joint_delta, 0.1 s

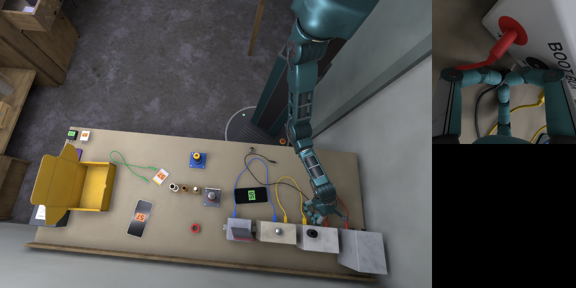R joints -53 31 68 23 -73 83, 428 464 5, 51 17 -84, 68 -68 27, 10, tips 0 -13 136, 10 6 135, -13 7 136. Torso joints 673. Base. Camera 688 72 1072, -24 -17 -95, -61 80 1

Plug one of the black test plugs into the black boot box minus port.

R500494517500492504490t500504498i496497498m505497498 B500500500
